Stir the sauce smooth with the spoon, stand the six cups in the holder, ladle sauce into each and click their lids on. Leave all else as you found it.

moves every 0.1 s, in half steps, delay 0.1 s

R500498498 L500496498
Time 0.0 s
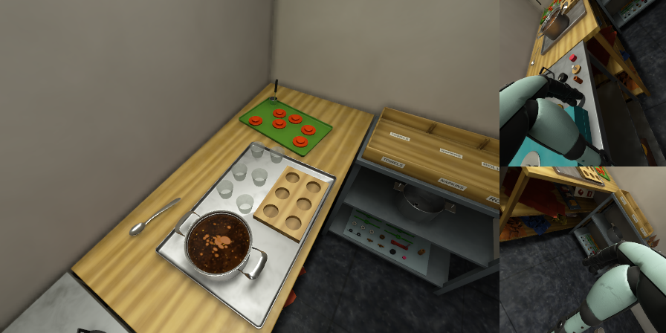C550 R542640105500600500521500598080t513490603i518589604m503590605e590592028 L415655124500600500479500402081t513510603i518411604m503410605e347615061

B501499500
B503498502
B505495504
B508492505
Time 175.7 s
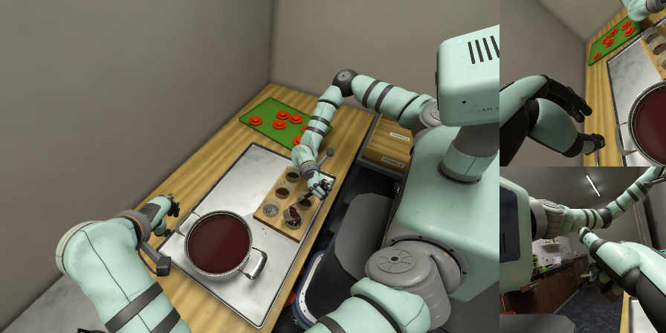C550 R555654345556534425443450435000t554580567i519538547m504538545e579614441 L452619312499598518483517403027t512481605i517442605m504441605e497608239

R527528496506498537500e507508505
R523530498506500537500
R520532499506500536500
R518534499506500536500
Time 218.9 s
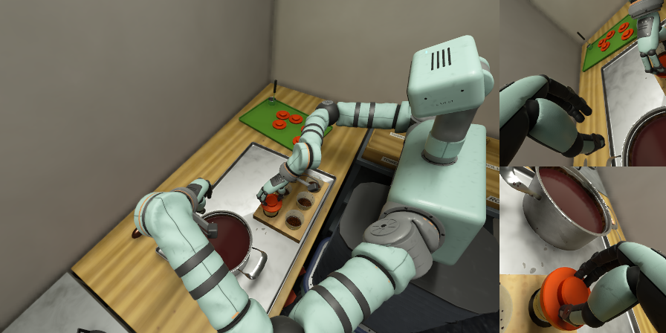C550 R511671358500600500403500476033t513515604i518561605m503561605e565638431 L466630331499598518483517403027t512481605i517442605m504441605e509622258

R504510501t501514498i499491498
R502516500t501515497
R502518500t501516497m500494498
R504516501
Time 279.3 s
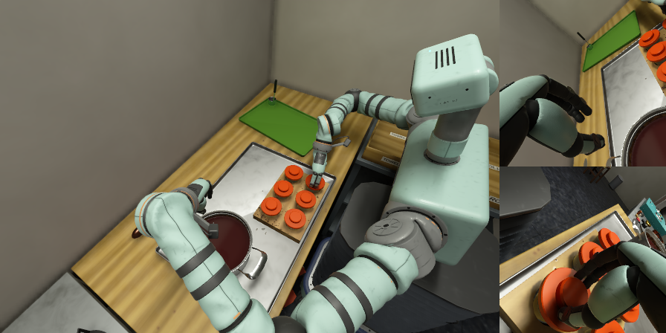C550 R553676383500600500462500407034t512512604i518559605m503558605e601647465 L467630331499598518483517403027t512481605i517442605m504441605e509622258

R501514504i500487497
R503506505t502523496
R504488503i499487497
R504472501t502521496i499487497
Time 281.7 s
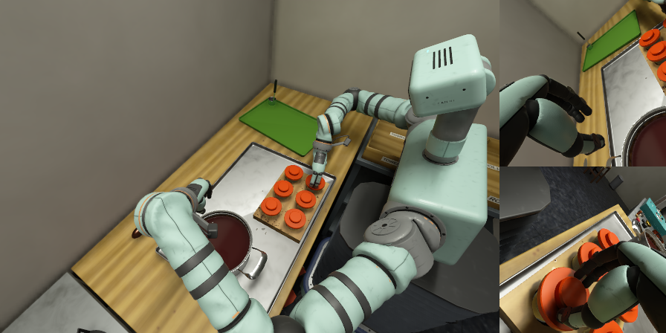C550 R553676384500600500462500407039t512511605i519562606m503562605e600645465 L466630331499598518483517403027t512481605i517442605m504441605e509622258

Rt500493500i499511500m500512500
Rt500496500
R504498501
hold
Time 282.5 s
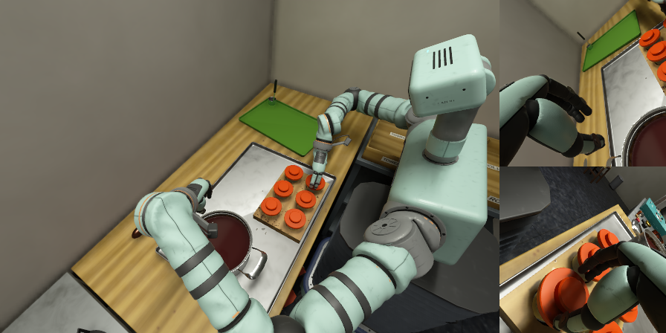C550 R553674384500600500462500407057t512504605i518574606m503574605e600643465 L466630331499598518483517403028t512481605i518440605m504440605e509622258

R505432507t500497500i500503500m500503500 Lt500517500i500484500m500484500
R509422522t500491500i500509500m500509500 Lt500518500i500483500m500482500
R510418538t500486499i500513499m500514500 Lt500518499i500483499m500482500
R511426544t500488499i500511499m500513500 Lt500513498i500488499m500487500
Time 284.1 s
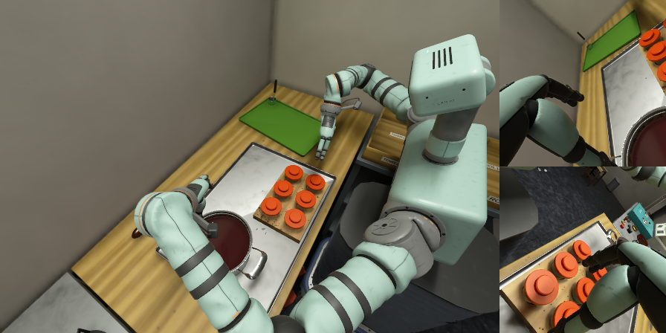C550 R556647396500600500462500407080t513490603i518588605m503590606e607624472 L466630331499598518483517403081t512510603i517414605m503411606e509622258

hold
hold
hold
hold
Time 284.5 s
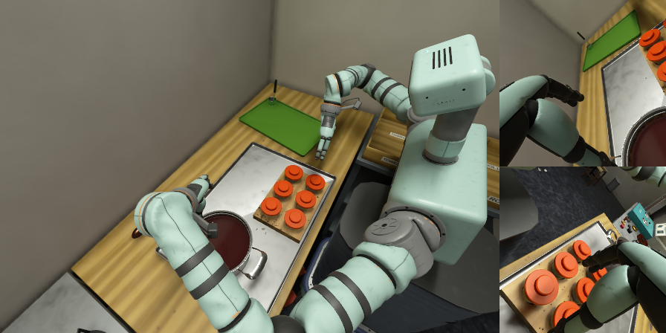C550 R556647396500600500462500407080t513490603i518588605m503590606e607624472 L466630331499598518483517403081t512510603i517414605m503411606e509622258

hold
hold
hold
hold
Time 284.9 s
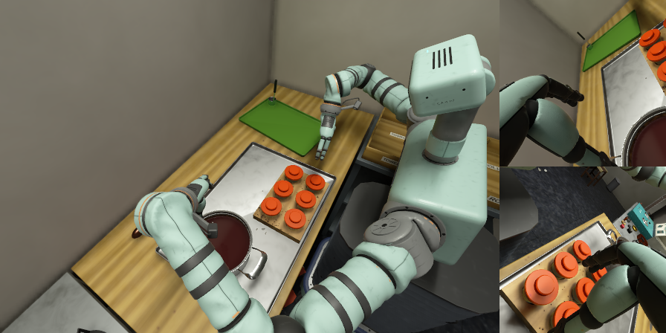C550 R556647396500600500462500407080t513490603i518588605m503590606e607624472 L466630331499598518483517403081t512510603i518414605m503411606e509622258

hold
hold
hold
hold
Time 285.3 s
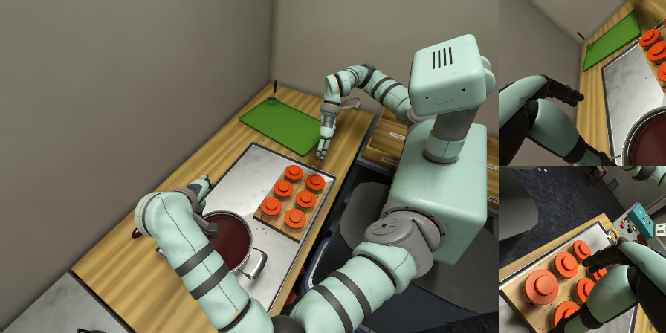C550 R556647396500600500462500407080t513490603i518588605m503590606e607624472 L466630331499598518483517403081t512510603i518414605m503411606e509622258

hold
hold
hold
hold
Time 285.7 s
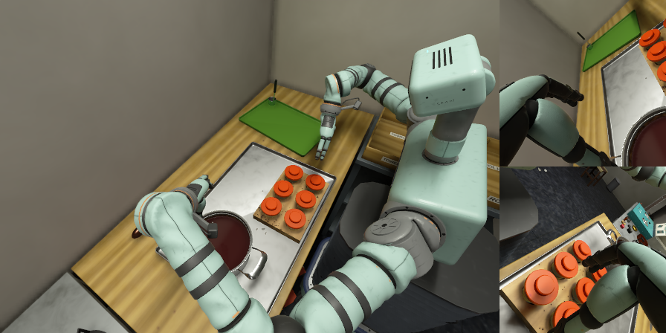C550 R556647396500600500462500407080t513490603i518588605m503590606e607624472 L466630331499598518483517403081t512510603i518413605m503411606e509622258

hold
hold
hold
hold
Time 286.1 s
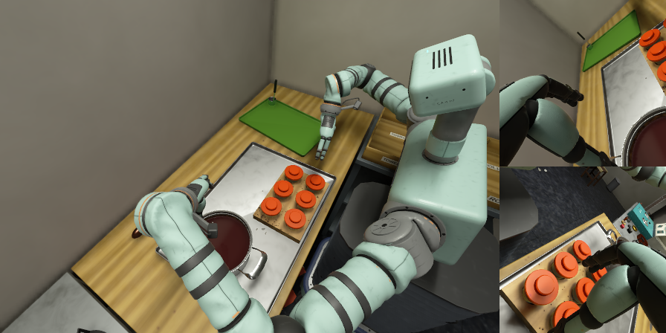C550 R556647396500600500462500407080t513490603i518588605m503590606e607624472 L466630331499598518483517403081t512510603i518413605m503411606e509622258

hold
hold
hold
hold
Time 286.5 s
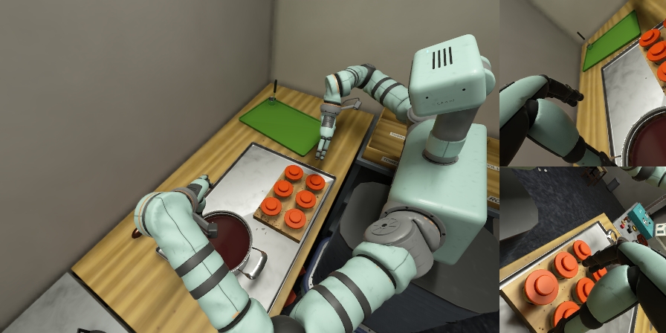C550 R556647396500600500462500407080t513490603i518588605m503590606e607624472 L466630331499598518483517403081t512510603i518413605m503411606e509622258

hold
hold
hold
hold
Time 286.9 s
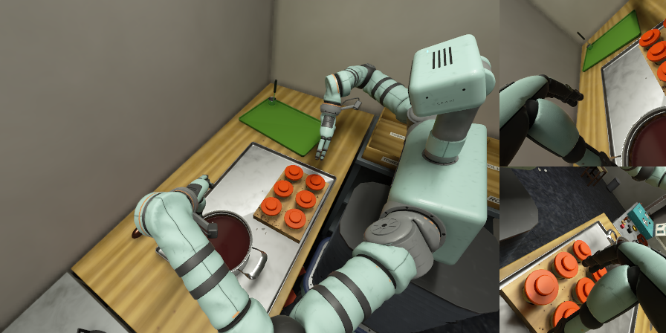C550 R556647396500600500462500407080t513490603i518588605m503590606e607624472 L466630331499598518483517403081t512510603i518413605m503411606e509622258

hold
hold
hold
hold
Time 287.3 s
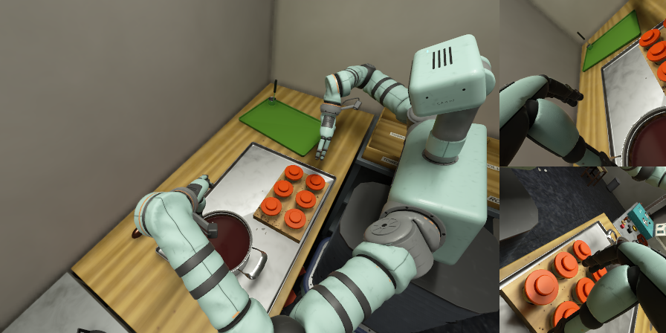C550 R556647396500600500462500407080t513490603i518588605m503590606e607624472 L466630331499598518483517403081t512510603i518412605m503411606e509622258

hold
hold
hold
hold
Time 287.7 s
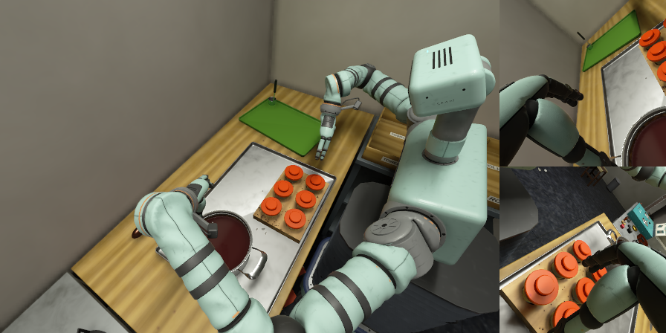C550 R556647396500600500462500407080t513490603i518588605m503590606e607624472 L466630331499598518483517403081t512510603i518412605m503411606e509622258

hold
hold
hold
hold
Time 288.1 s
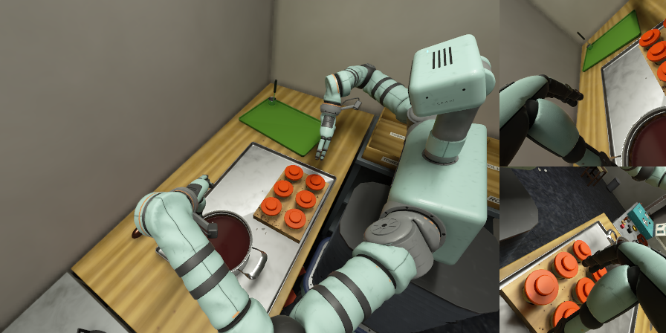C550 R556647396500600500462500407080t513490603i518588605m503590606e607624472 L466630331499598518483517403081t512510603i518412605m503411606e509622258

hold
hold
hold
hold
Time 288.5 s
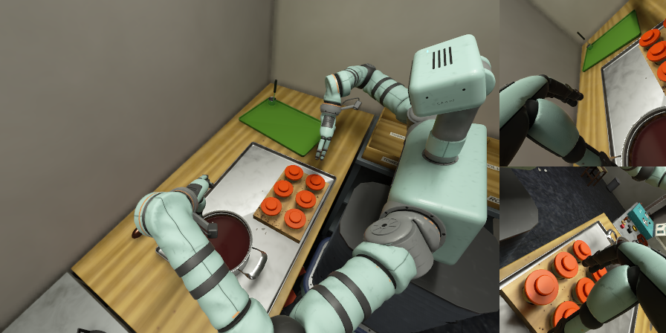C550 R556647396500600500462500407080t513490603i518588605m503590606e607624472 L466630331499598518483517403081t512510603i518412605m503411606e509622258

hold
hold
hold
hold
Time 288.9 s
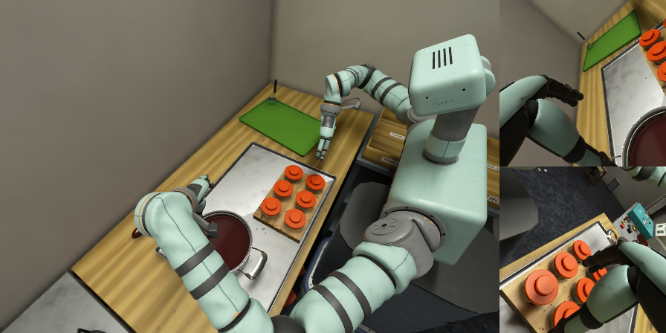C550 R556647396500600500462500407080t513490603i518588605m503590606e607624472 L466630331499598518483517403081t512510603i518412605m503411606e509622258

hold
hold
hold
hold
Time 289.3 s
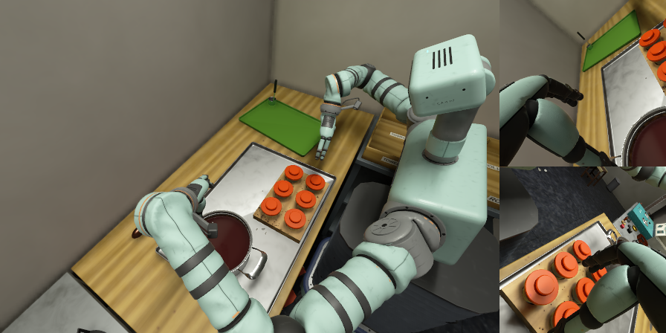C550 R556647396500600500462500407080t513490603i518588605m503590606e607624472 L466630331499598518483517403081t512510603i518412605m503411606e509622258

hold
hold
hold
hold
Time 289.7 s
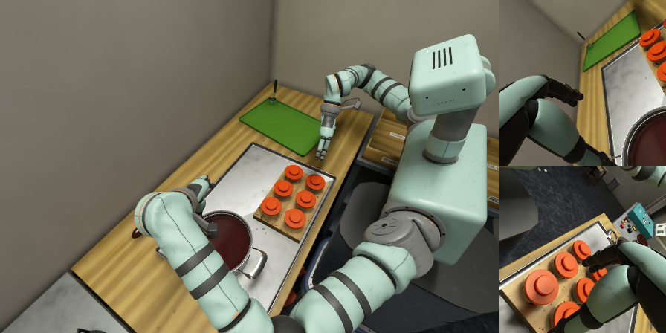C550 R556647396500600500462500407080t513490603i518588605m503590606e607624472 L466630331499598518483517403081t512510603i518412605m503411606e509622258

hold
hold
hold
hold
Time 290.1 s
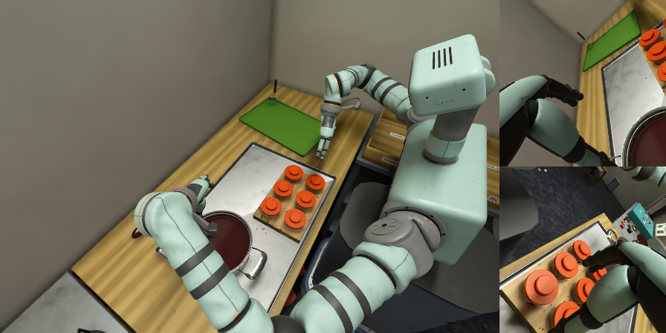C550 R556647396500600500462500407080t513490603i518588605m503590606e607624472 L466630331499598518483517403081t512510603i518412605m503411606e509622258

hold
hold
hold
hold
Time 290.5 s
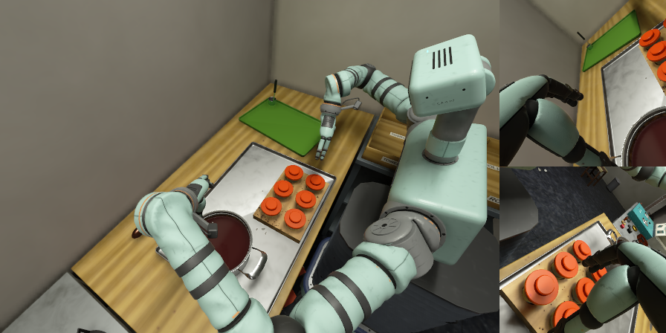C550 R556647396500600500462500407080t513490603i518588605m503590606e607624472 L466630331499598518483517403081t512510603i518412605m503411606e509622258

hold
hold
hold
hold
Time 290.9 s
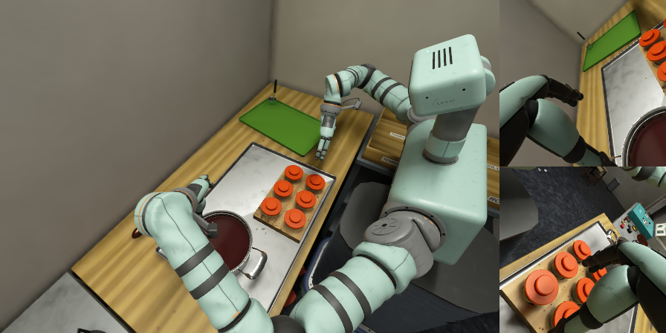C550 R556647396500600500462500407080t513490603i518588605m503590606e607624472 L466630331499598518483517403081t512510603i518412605m503411606e509622258

hold
hold
hold
hold
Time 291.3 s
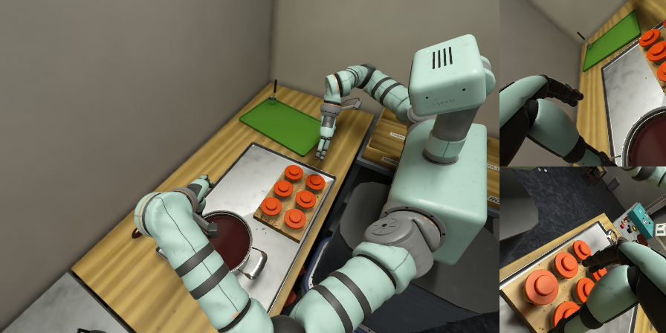C550 R556647396500600500462500407080t513490603i518588605m503590606e607624472 L466630331499598518483517403081t512510603i518412605m503411606e509622258

hold
hold
hold
hold
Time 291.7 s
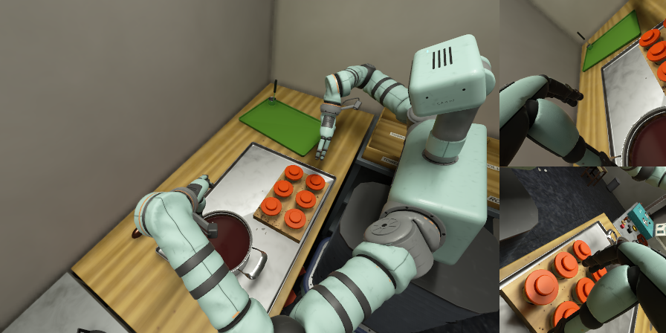C550 R556647396500600500462500407080t513490603i518588605m503590606e607624472 L466630331499598518483517403081t512510603i518412605m503411606e509622258

hold
hold
hold
hold
